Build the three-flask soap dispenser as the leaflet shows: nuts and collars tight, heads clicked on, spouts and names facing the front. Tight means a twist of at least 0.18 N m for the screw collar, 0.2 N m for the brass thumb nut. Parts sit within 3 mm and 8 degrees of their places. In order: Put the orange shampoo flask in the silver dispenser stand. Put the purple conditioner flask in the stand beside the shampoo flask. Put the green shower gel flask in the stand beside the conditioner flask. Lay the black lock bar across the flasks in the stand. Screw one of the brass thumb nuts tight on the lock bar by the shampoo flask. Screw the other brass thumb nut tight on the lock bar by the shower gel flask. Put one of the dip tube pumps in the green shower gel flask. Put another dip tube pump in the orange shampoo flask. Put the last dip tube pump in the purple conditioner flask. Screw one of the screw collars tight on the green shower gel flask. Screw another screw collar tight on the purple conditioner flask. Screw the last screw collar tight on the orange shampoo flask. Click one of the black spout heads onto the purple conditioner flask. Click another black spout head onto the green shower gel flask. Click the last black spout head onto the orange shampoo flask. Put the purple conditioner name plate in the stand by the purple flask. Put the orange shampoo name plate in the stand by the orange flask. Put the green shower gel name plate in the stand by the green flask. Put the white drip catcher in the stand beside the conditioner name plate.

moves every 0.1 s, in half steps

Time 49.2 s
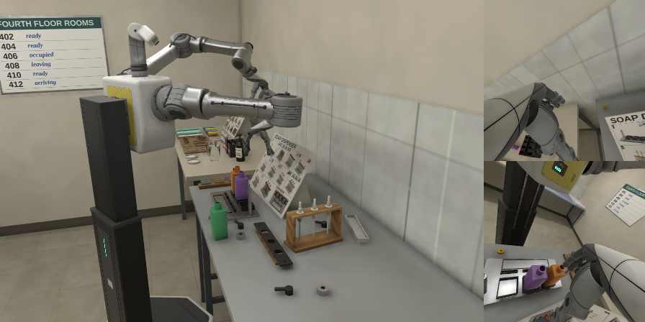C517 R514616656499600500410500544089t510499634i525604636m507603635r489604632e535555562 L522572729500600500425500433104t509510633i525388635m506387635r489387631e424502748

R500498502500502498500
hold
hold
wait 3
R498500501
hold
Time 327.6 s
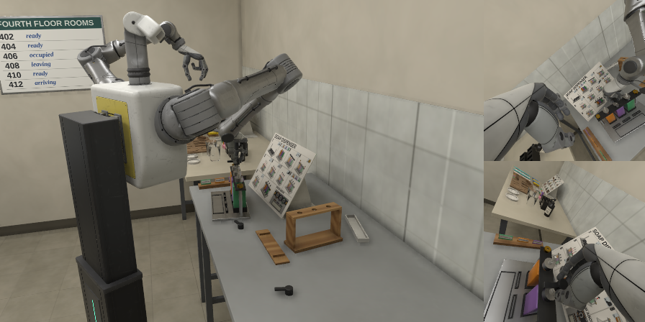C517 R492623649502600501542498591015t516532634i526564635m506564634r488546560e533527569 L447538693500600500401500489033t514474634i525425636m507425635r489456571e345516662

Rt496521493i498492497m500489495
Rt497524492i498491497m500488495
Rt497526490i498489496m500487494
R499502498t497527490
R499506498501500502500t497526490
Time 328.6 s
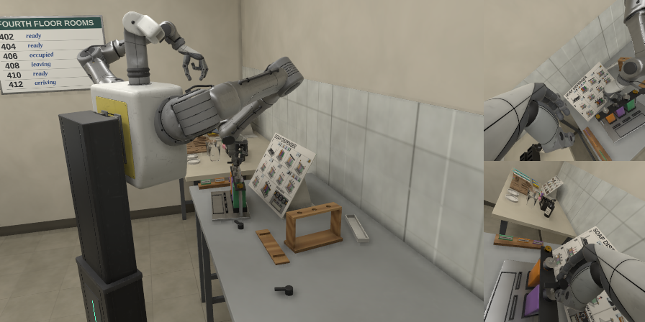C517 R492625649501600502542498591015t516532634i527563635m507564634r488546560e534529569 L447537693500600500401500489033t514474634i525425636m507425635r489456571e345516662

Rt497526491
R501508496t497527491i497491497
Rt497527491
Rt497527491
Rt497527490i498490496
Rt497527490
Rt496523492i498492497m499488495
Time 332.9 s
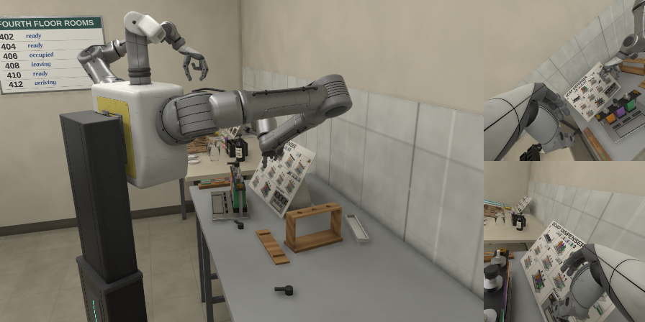C517 R526619630485594530557484581059t512513634i526588635m507588635r489543571e563540526 L447538693500600499401500489033t514474634i525425636m507425635r489456571e344516662

R579510396517510508500e530540355
R572510392516508504500e519532356
R565512388512508503500e505528361
R554512383508506502500e494518365
R542512379506506499500e486514367
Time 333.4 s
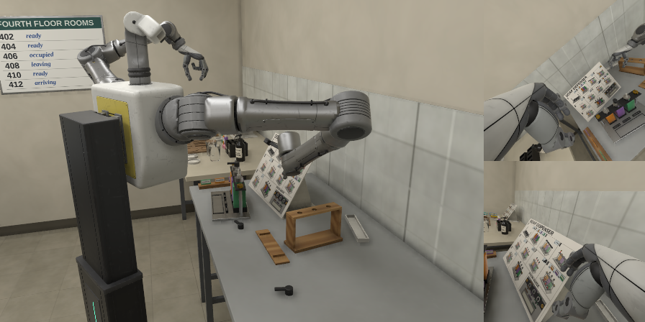C517 R546621600485589543564476573059t512513634i526588635m507588635r489543571e567547488 L447538693500600499401500489033t514474634i525425636m507425635r489456571e344516662

R532512378505504497500e476506372
R525514374501504496500e468494379
R519512375499502498500
R512510375497502497500
R502510375493502496500
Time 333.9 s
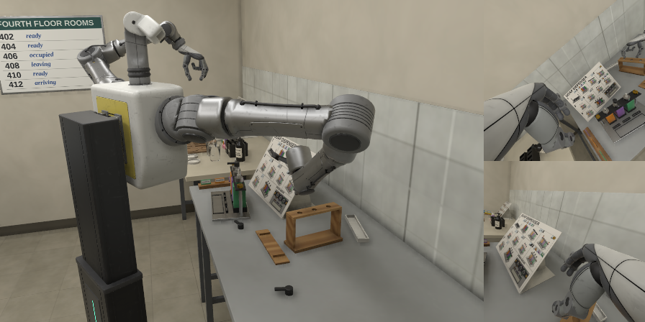C517 R551624570489589543565473571059t512513634i526588635m507588635r489543571e558545455 L447537693500600499401500489033t514474634i525425636m507425635r489456571e345516662

R492510374491500494500
R486508375489498493500
R479506377487498495500
R474506378484498496500
R470504379483496496500
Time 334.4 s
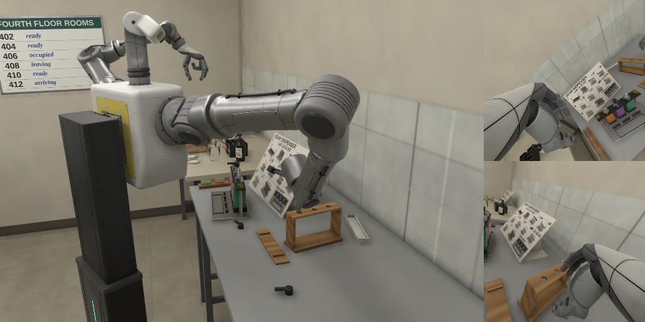C517 R547626534496594533563477574059t512513634i526588635m507588635r489543571e541533433 L447537693500600500401500489033t514474634i525425636m507425635r489456571e345516662

R466500380481496495500
R459498383478494497500
R454494386474494498500e422428466
R452496387471494499500
R449506391474494498500
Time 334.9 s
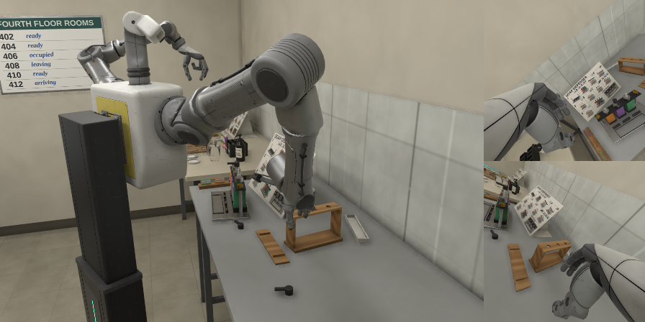C517 R537626503499599512559491581059t512513634i526588635m507588635r489543571e521514422 L447537693500600500401500489033t514474634i525425636m507425635r489456571e345516662

R454528396476494498500
R466566422482496500500
R481600452487496501500
R491616477
R498612491
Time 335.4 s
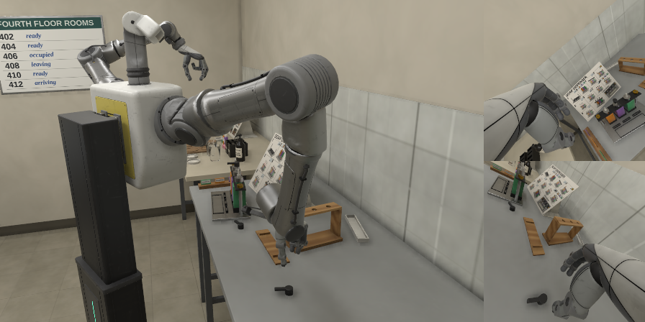C517 R531645489500600501556499583059t512513634i526588635m507588635r489543571e528521424 L447538693500600500401500489033t514474634i525425636m507425635r489456571e345516662

R497592495
R495568497
R494542499
R496524499
R498510500
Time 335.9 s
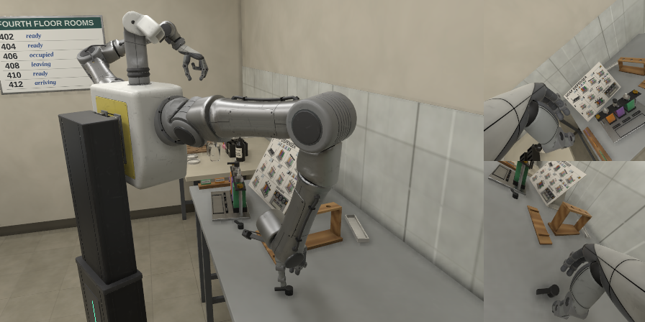C517 R530662488500600501556499583059t512513634i526588635m507588635r489543571e538538428 L447537692500600500401500489033t514474634i525425636m507425635r489456571e345516662

hold
hold
hold
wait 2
R498500500
R498500501
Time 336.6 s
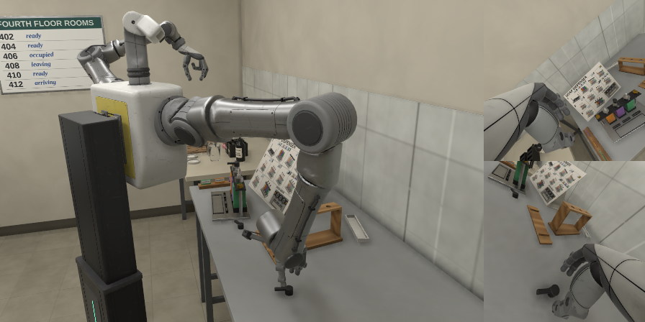C517 R530662488500600500556500583059t512513634i526588635m507588635r489543571e538538428 L447537693500600500401500489033t514474634i525425636m507425635r489456571e345516662

hold
hold
R499516498498502500500t500502500i500499500
R500532498t501505500i500496500m500496500
R502536499t501506500i500495500
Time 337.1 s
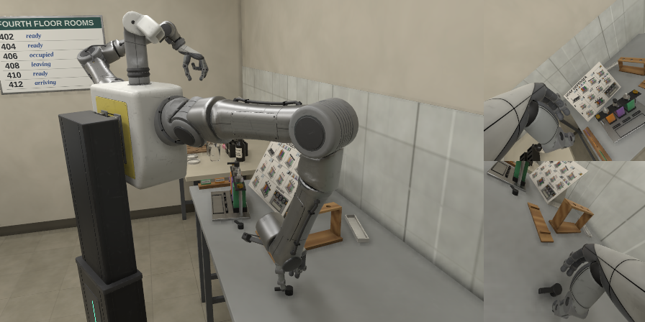C517 R530666488500600500556500583056t513515634i526587635m507587635r489543571e539542429 L447537693500600500401500489033t514474634i525425636m507425635r489456571e345516662

R502534499i500495500m500496500
R499526498t501504500i500495500m500496500
R497516497i500495500m500496500
R498508500t500503500i500495500m500496500
Rt500503500i500495500m500496500
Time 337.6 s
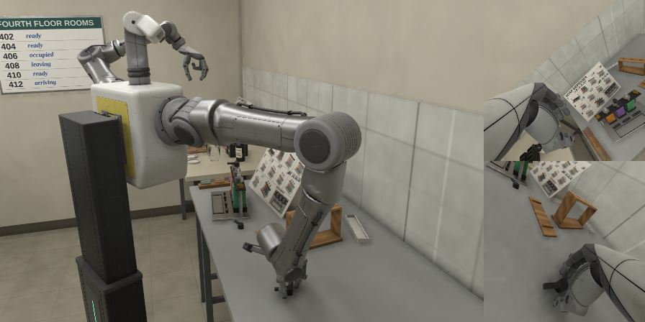C517 R531672488500600500557500582043t514521634i526579635m507581635r489543571e541548431 L447537693500600500401500489033t514474634i525425636m507425635r489456571e345516662

Rt500503500i500495500m500496500
Rt501503500i500495500m500496500
R499498498t501503500i500495500m500496500
Rt501503500i500495500m500496500
Rt500503500i500495500m500496500
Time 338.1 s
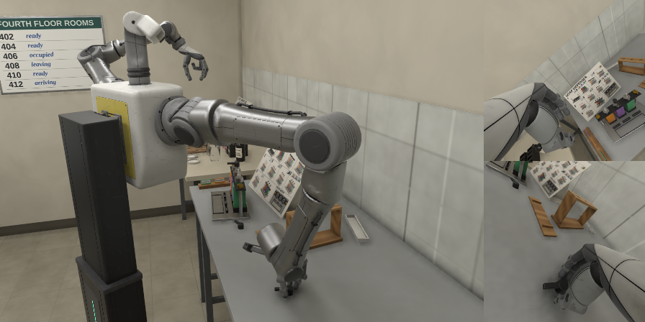C517 R531672488500600500557500582032t514525634i526572635m506575635r489543571e541548431 L447537693500600500401500489033t514474634i525425636m507425635r489456571e345516662

Rt501503500i500495500m500496500
Rt501503500i500495500m500496500
Rt501504500i500495500m500496500
Ri500495500m500496500
Rt501504500i500495500m500496500
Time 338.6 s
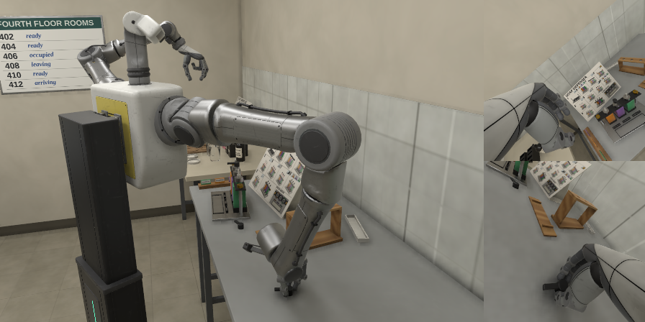C517 R531672488500600500557500582021t515530634i526565636m506568635r489543571e541548431 L447537693500600500401500489033t514474634i525425636m507425635r489456571e345516662

Rt500499500i500500499m500496500
Ri500501499m500496500
Rm500496500
Rt500502500m500501500
Rt501511498i499496499m500498499r500500499
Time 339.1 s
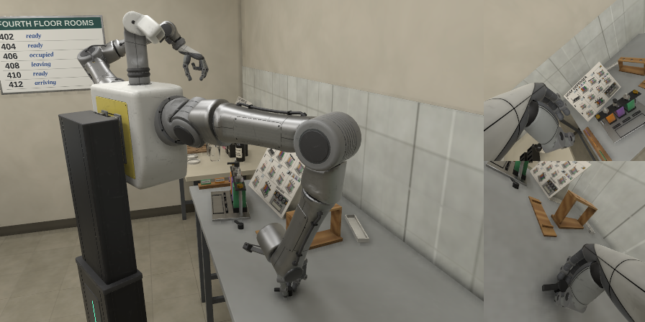C517 R531672488500600500557500582020t515528634i526565635m506564635r489543571e541548431 L447537693500600500401500489033t514474634i525425636m507425635r489456571e345516662

Rt501516497i498494499m500496498r500500497
Rt501515496i498493498m500494497
R498496500t501517495i498491497m500491496r500500497
R498478500t501518495i499490497r500500497
R498452500t501517494i499490496r500500497
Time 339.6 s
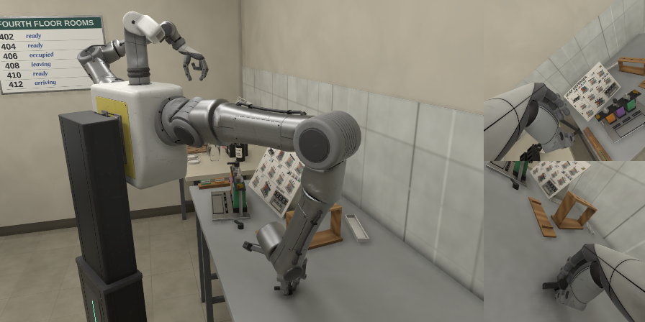C517 R531671488500600500557500582016t516532634i525564635m507564635r489544567e541546430 L447537693500600500401500489033t514474634i525425636m507425635r489456571e345516662

R498424500t501517494r500500497
R498402500t501519494i498490496m499491496r500501497
R498386500t501519494r500501497
R501378504502500500500t501522493i497489496m499490495r500501497
R514386528507500498500t502524492i497488496m500489495r500501498e425408479
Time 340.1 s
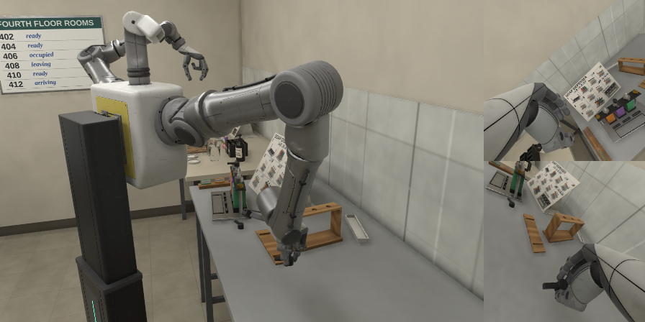C517 R531644489501600499557500582015t516532634i526563635m506564634r489545562e527520424 L447537692500600500401500489033t514474634i525425636m507425635r489456571e345516662

R528404554512500495500t502526491i497487495m500488494
R542436578518502492500t502526491r500502499
R551466595521502491500t502526491
R557484605523502489500t502526491
R558488607523502489500t502526491
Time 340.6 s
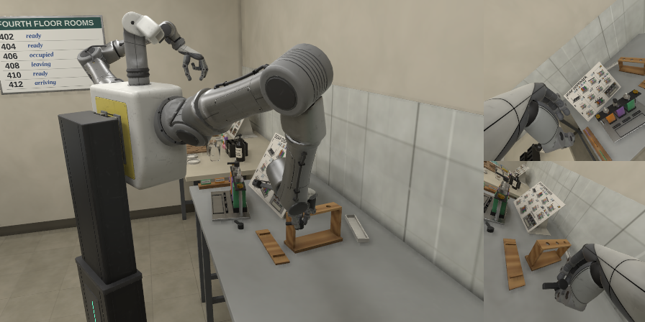C517 R542629511507599514557484581015t516532634i525563635m507564634r489547560e527520424 L447537693500600500401500489033t514474634i525425636m507425635r489456571e345516662

R554488608521504489500t501526491
R547486610521506489500t501526491
R538482614519506490500t501526491
R533478615518506492500t501526491e569562562
R529476616516506494500t501526491e568556575
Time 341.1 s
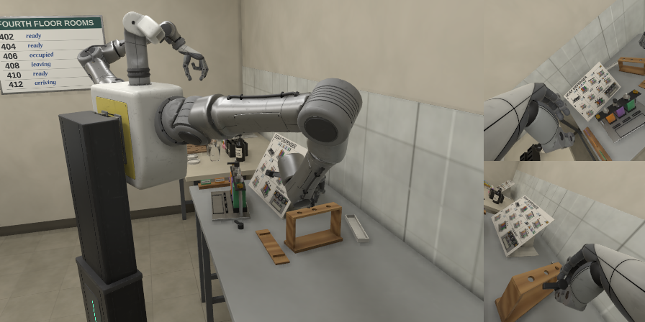C517 R554625538514595529558469575015t516532634i525563635m507564634r489547560e544536436 L447537693500600500401500489033t514474634i525425636m507425635r489456571e345516662

R526476620516508494500t501526491e568556585
R518476620514508495500t501526491
R510474620511508497500t501526491m499489495
R495472620508506500500t501526491
R484472622506506501500t501525491e548532621 Le501502502
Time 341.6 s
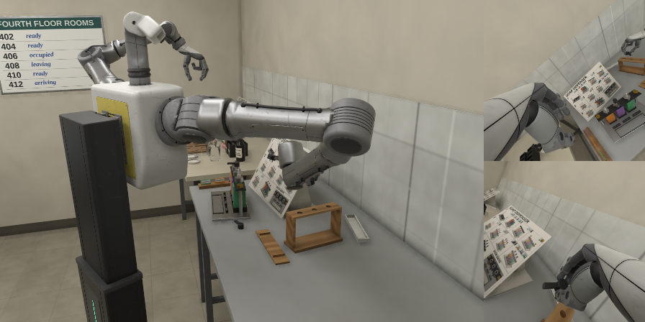C517 R559618573518590539562459567015t516532634i525563635m507564634r489547560e560548460 L447537693500600500401500489033t514474634i525425636m507425635r489456571e345516662

R474472621503504503500t501525491e542524630
R464472619499504504500t501525491e534514638
R450472611495502505500t501525491e524506636
R437472606492498506500t501525491e514492642
R424472599490496506500t500525491e505482639
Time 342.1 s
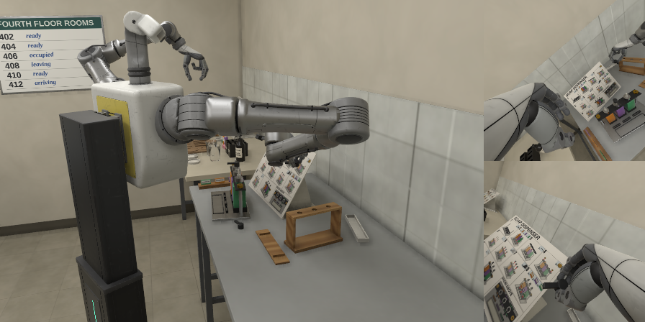C517 R548611604514592537565464566015t516532634i525563635m506564634r489547560e567550494 L447538693500600500401500489033t514474634i525425636m507425635r489456571e345516662

R414474590486494507500t500525491i498487495e495478639
R405474577482490508500t500525491e484472630 Le507498504
R397474565480488507500t500525491e476466622
R390474553478484505500t500525491e469458616
R385474542476482504500t500525491e460448612
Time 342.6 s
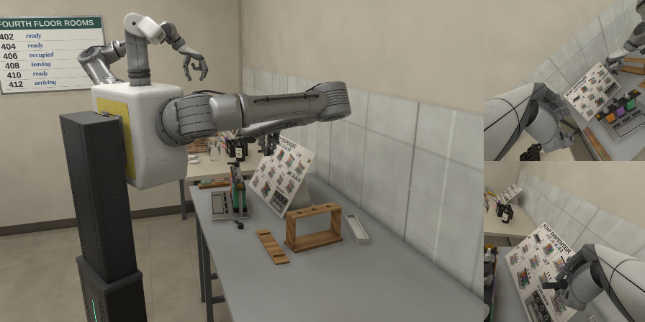C517 R521605624505598521560480577015t516532634i526563635m506564634r489547560e562542528 L447538693500600499401500489033t514474634i525425636m507425635r489456571e345516662

R383476533477480502500t500525491e451450607
R382484527477480502500t500525491e449460599
R404520520479484503500t500525491e458496580
R435562513485488502500t500525491e466534562
R468578506493492502500t499523492i498489496m500490496e481552536
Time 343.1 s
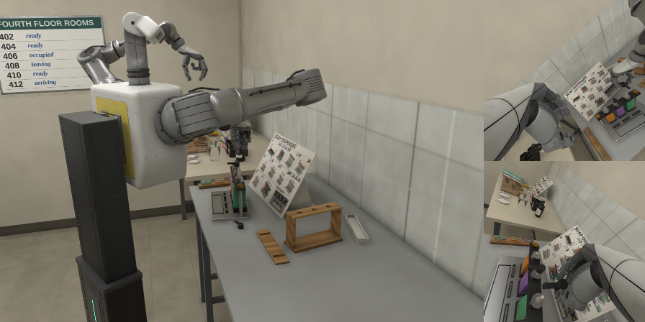C517 R495609630501600502548498588015t516532634i526563635m506564634r489547560e550538552 L446538693500600500401500489033t514474634i525425636m507425635r489456571e345516662

R490570500t499524491i497488495m500489495
R499552494t500525491
R501532494t499522492i497489496m499489495
R499514498t498516495i498491497m499492497
Rt498516495
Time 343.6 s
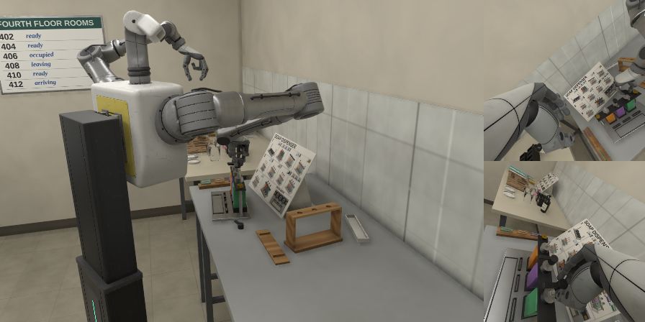C517 R493621631501600501546499589015t516532634i526564635m507564635r489547560e549547554 L447537693500600500401500489033t514474634i525425636m507425635r489456571e344515662

Rt498517495
Rt498517495
Rt498517495
Rt498517495
R501498494t498517495
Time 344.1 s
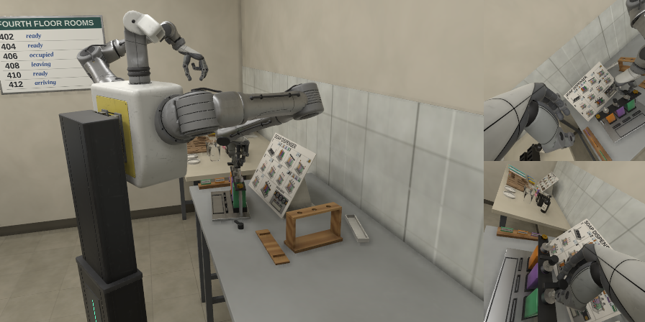C517 R493621631501600501546498589016t516532634i526564635m507564635r489547560e549547554 L447538693500600500401500489033t514474634i525425636m507425635r489456571e344515662

R501498494t498517495
Rt498517495
Rt498517495
Rt498517495
Rt498517495
R501500496t497517495
R501504494500496500500t497517495
R501506494t497517495i499491497
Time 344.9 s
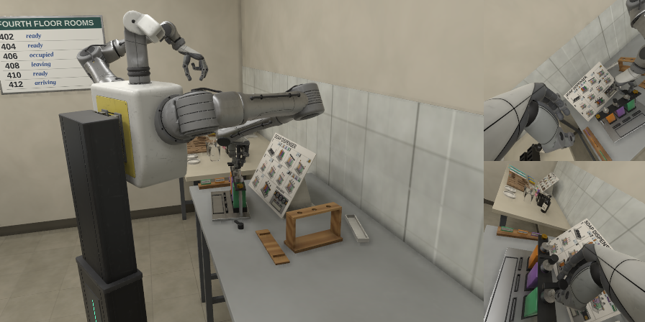C517 R494621630501600501546498589016t515532634i526564635m506564635r489547560e550548553 L447538693500600500401500489033t514474634i525425636m507425635r489456571e344515662

R501506494t497517495
R501506496t497517495
R501506496t497517494i498492497
R499506498t497517494
Rt497517494
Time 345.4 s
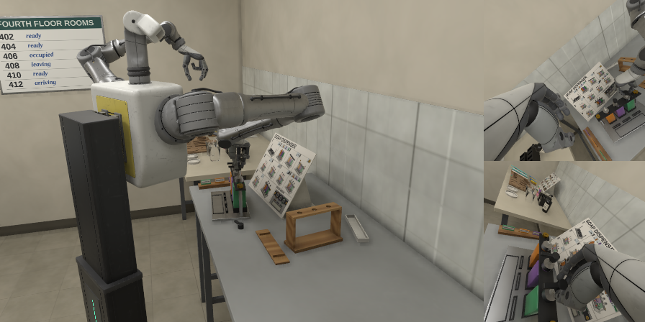C517 R494623630501600501545499590016t516532634i526563635m507564635r489547560e550549553 L447538693500600500401500489033t514474634i525425636m507425635r489456571e344515662

Rt497519494i498491497m500492496
R501500496t498521493i498490496m500491495
Rt498524492i498488496m499489495
R501502496502500500500t498525491i497488495
R499506496504500499500t498525491
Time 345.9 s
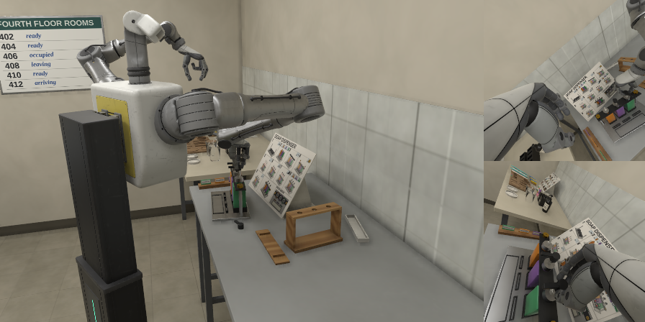C517 R494624630500600502545498590015t516532633i526563635m506563634r489547560e550549552 L447538693500600500401500489033t514474634i525425636m507425635r489456571e344515662

R499510496504500499500t498525491
R501512496t498525491
R501512496t498525491
R500512498t498525491
R500512498t497524491
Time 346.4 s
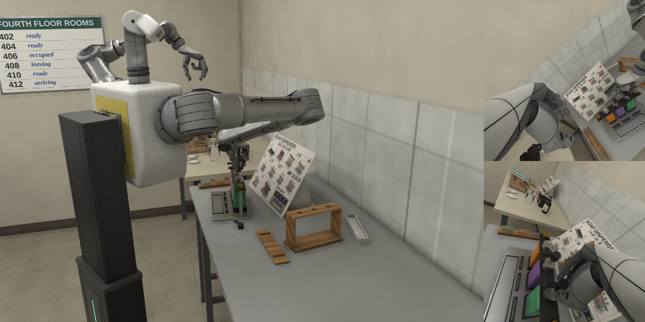C517 R494625630501600504544496590015t516532633i525563635m506563634r489547560e550552552 L447537693500600500401500489033t514474634i525425636m507425635r489456571e345515662

R500510498t497524491e500502502
R501508496t497524491
Rt497524492
Rt497524492
Rt497524492
Rt497524492
Rt496520494i499490497m501492497
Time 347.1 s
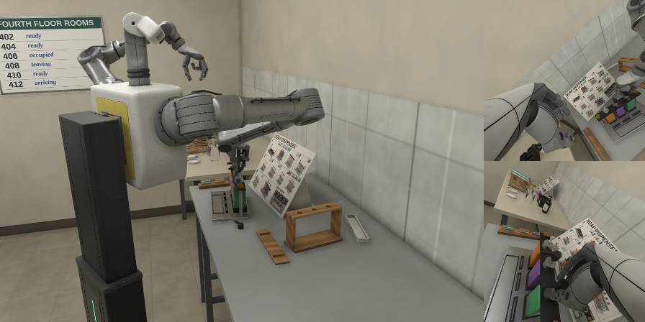C517 R494626630501600504544496589015t516532633i525563634m506563634r489547560e550551552 L447538693500600500401500489033t514474634i525425636m507425635r489456571e345516662

R500504498500498500500t495516495i499492497m501494497
R500502498500496500500t494514496i499493498m501495498
R501500496502494500500t494513496i498494498m500496498
Rt494512497i499495498
R501500496500498500500t495511497
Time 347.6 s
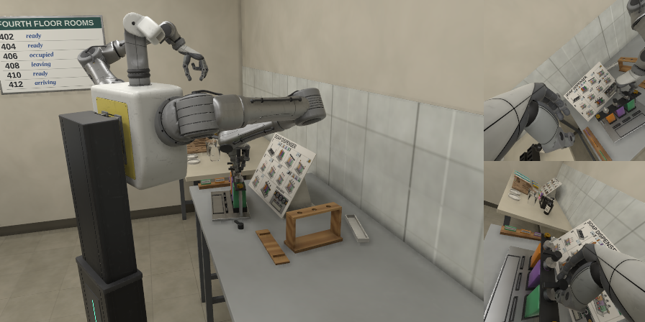C517 R494626630501600504542496591016t516532633i526563635m507564634r489547560e551551551 L447538693500600499401500489033t514474634i525425636m507425635r489456571e345516662

Rt495510498m500496499
Rt495510498i498495499
Rt495510498m500497499
R500500498t497506498i499497499m500498499
Rt500501499i501499499m500499499
Rt500499500i501500500m500500499
Ri500501500m500501500
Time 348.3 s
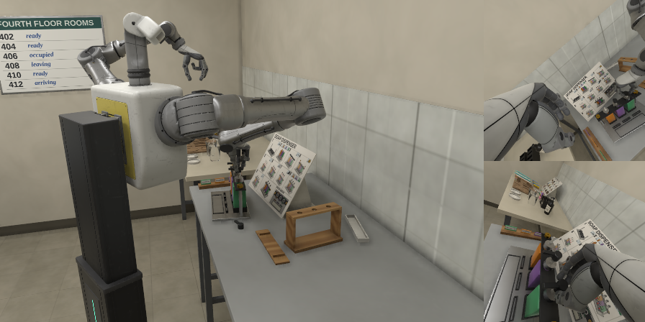C517 R494626630501600504541496591019t515529634i527564635m507564634r489547560e551551551 L447538693500600500401500489033t514474634i525425636m507425635r489456571e345516662

Rt500499500
Ri500502500m500502501
Rt499496500i500505500m500505501
Rt499492500i500511500m500513500r500498504
Rt498490500i500514500m500514500r500499505
Rt498489500i499514500m500514500r500499506
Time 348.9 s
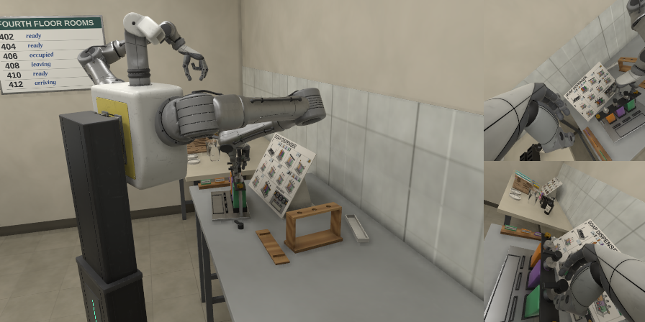C517 R494626630501600504541496591041t514521634i527577635m507578635r489545564e551551551 L447538693500600500401500489033t514474634i525425636m507425635r489456571e345516662

Rt498489500i499513500m500512500r500499506
Ri499509500m500509500r500499505
Rt499496500r500498504
Rt500501500
Rt500501500
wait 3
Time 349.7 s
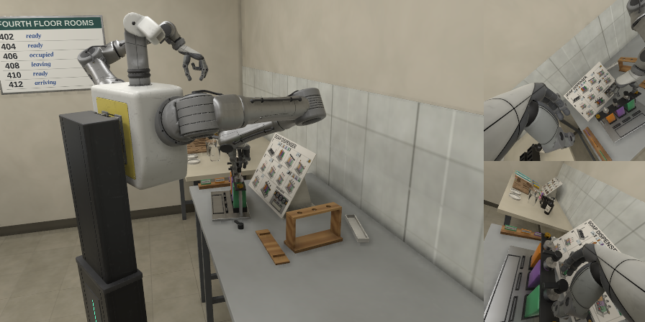C517 R494626630501600504541496591060t512513634i525588635m507589635r489543571e551551551 L447538693500600500401500489033t514474634i525425636m507425635r489456571e345516662

R499490496
R499468496
R499448496
R499440498e502452499
R499444498e500448500
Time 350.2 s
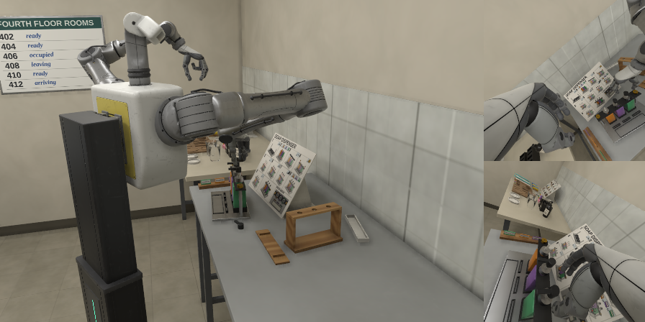C517 R494615630501600504541496591060t512513634i525588635m507589635r489543571e551545551 L447537693500600500401500489033t514474634i525425636m507425635r489456571e345516662

R499456498e503464497
R499474496e500482498
hold
R500494498
hold
hold
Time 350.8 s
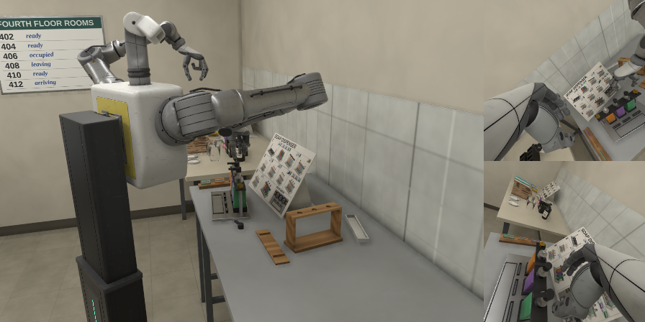C517 R494611630501600504541496591060t512513634i525588635m507589635r489543571e551539550 L447538693500600500401500489033t514474634i525425636m507425635r489456571e345516662

hold
hold
R499500498
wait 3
B497501500
B488506501
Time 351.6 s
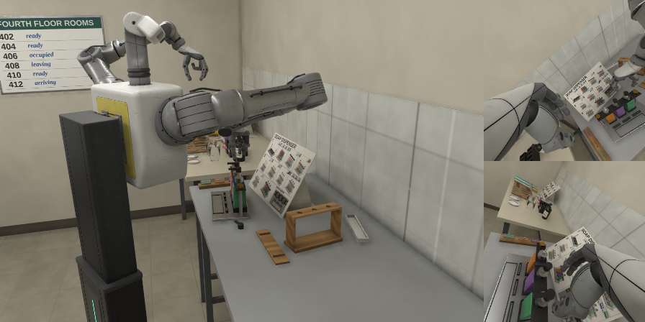C517 R494611630501600504541496591060t512513634i525588635m507589635r489543571e551539551 L447538693500600500401500489033t514474634i525425636m507425635r489456571e344516662

B474513501
B464518501
B462519502
B469516502
B482509501
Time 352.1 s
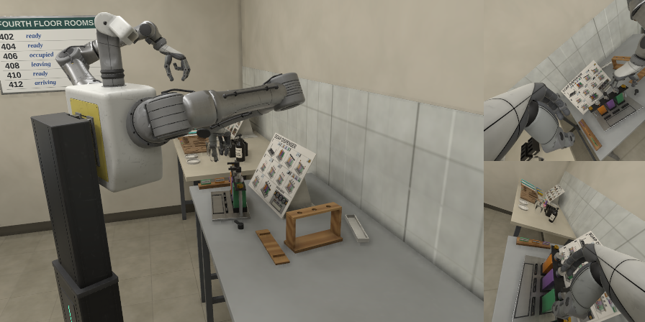C517 R473610625502600504541495591060t512513634i525588635m507589635r489543571e533539547 L425537687501600500401501488033t514474634i525425636m507425635r489456571e325516656

hold
hold
hold
hold
hold
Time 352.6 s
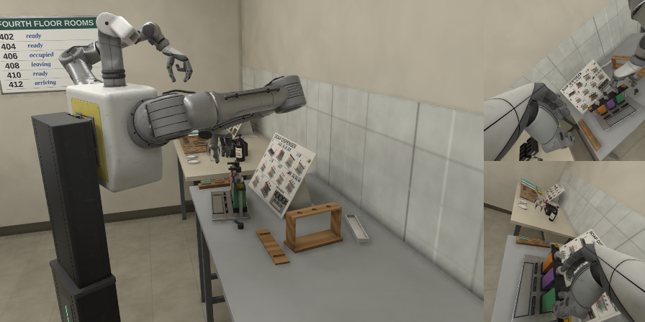C517 R476612626500600504541497591060t512513634i525588635m507589635r489543571e532539546 L429538688499600499401499489033t514474634i525425636m507425635r489456571e325516657

hold
hold
hold
hold
R516500475500510500500
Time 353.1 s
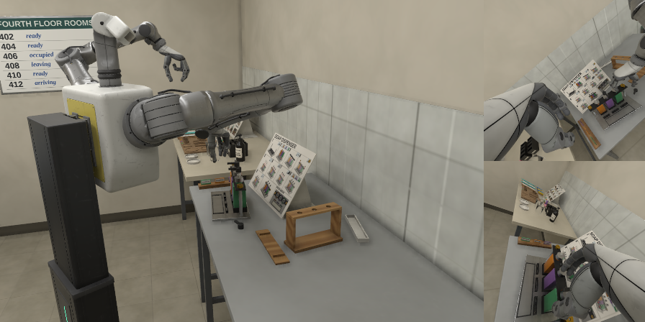C517 R474611625501600504541496591060t512513634i525588635m507589635r489543571e532539546 L426538688500600499401500489033t514474634i525425636m507425635r489456571e325516657

R525496450500520500500
R539496427498532501500e527498457
R553498410496540501500e527494451
R563510402496546501500e528502445
R565526403496548501500
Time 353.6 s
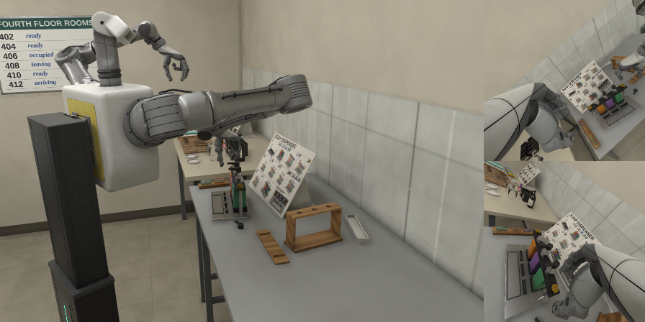C517 R486611607500600503566498575060t512513634i525588635m507589635r489543571e539540534 L426537688500600500401500489033t514474634i525425636m507425635r489456571e324515656

R553562418496538501500
R537594443496526499500e510568476
R521616466496516499500e500584492
R509620482498508500500e492590498
R503622488500504500500e488590499
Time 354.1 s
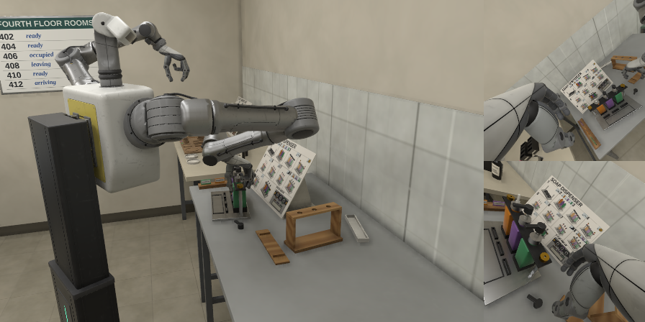C517 R495633594499600500581501559060t512513634i525588635m507589635r489543571e541558527 L426538688500600500401500489033t514474634i525425636m507425635r489456571e324516656

R503618488500502498500e486582499
R502598490500502498500e486570497
R504574491502502500500e486552497
R501550494502502500500
R501530494
